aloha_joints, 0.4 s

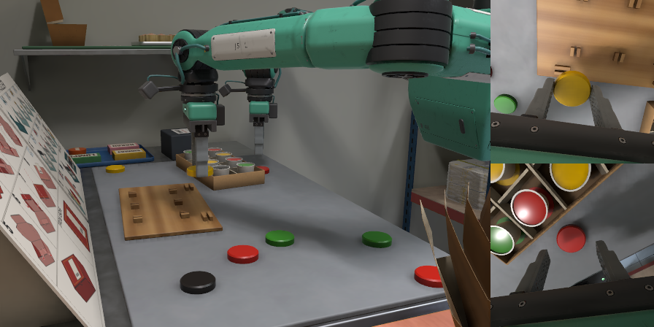R joints 110 48 -116 117 -84 74 -101, 514 -221 76, 0 -1 -100, -24 -97 1, 62. L joints 97 23 -99 75 98 -86 54, 695 111 114, 1 0 -100, 4 -100 0, 48. Torso joints 519. Base. Camera 770 993 332, -17 -96 -23, -98 18 0
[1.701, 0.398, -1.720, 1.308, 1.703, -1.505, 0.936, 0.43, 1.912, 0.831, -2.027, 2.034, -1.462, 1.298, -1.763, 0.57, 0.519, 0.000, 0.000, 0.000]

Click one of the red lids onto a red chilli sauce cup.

[1.691, 0.351, -1.721, 1.314, 1.701, -1.489, 0.989, 0.35, 1.909, 0.829, -2.037, 2.045, -1.466, 1.286, -1.750, 0.57, 0.520, 0.000, 0.000, 0.000]
